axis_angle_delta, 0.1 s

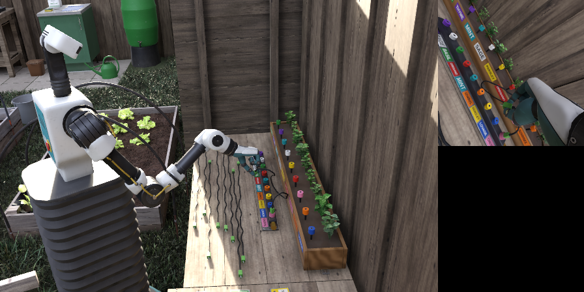R 573 -335 167, 19 -32 -93, 97 -8 23, 0, tips 16 36 124, 16 58 125, 7 45 63, -10 43 56, -22 42 51. Base. Camera -285 -1536 1066, 45 76 -47, 85 -53 -6

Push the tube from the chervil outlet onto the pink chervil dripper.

position: 0.0 0.1 0.0; rotation: -0.80 0.53 -0.26 0.2; gripper: 0.0; thumb: 0.5 2.7 -1.1; index: 0.5 -2.6 -1.2; middle: 0.0 0.0 0.0; ring: 0.0 -0.1 0.0; little: 0.1 0.0 0.0
base: -0.3 -0.3 -1.4
